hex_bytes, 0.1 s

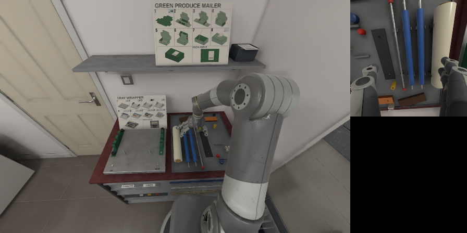R 138 677 528, 0 100 0, -100 0 10, 152, tips 0 -91 176, 30 91 178, 0 90 178, -30 123 158. Base. Camera 816, 0 69 72, 100 0 0

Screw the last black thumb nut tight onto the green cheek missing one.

7F27F57C680280E85512F80084A8058007B98028007B5803800800800800800800
